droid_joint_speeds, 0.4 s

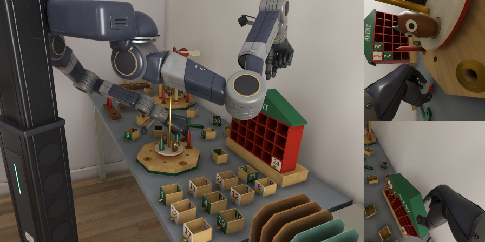R joints 75 82 -49 87 75 -93 3, 483 -451 372, 0 0 -100, 100 0 0, 22, tips 15 21 124, 15 73 126, 7 43 74, -10 40 66, -21 39 59. L joints 18 51 -102 83 5 -37 5, 505 -84 30, 66 8 -74, -12 99 0, 16, tips 15 -25 125, 15 -68 126, 7 -44 74, -10 -40 66, -22 -39 60. Torso joints 579. Base. Camera -473 -745 568, 77 52 -37, 57 -82 4

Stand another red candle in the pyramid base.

[0.00, 0.00, 0.00, 0.00, 0.00, 0.00, 0.00, 0.77, 0.000, 0.000, 0.000, 0.000, 0.000, 0.000, 0.000, 0.000, 0.000, 0.000, 0.000, 0.000, 0.000, 0.000, 0.000, -0.06, -0.01, 0.01, -0.22, -0.02, 0.17, 0.03, 0.93, -0.001, -0.013, 0.000, 0.000, 0.018, 0.000, 0.000, 0.000, 0.000, 0.000, 0.000, 0.000, 0.000, 0.000, 0.000, 0.000, 0.000, 0.000, 0.000]
